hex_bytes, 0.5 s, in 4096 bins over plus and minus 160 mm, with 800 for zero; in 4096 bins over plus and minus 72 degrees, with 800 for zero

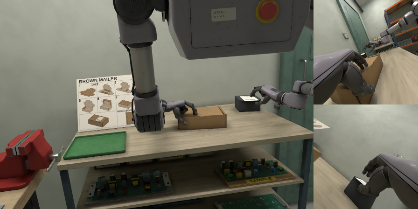R 509 324 1212, -37 56 74, -29 -83 48, 31, tips 15 24 124, 23 70 126, 5 70 125, -11 40 66, -27 38 59. L 134 355 1065, 61 80 1, -71 55 -44, 57, tips 15 -11 124, 24 -83 125, 5 -84 125, -11 -40 66, -27 -38 59. Base. Camera 1268, -2 25 97, 100 8 0

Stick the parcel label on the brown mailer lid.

6AF8699E67D37DD851BD58018438007FE7BF8008007D67FF8008008008008008008008008008008008006AF80080080080080080080080D7FA800800800800800800800800800
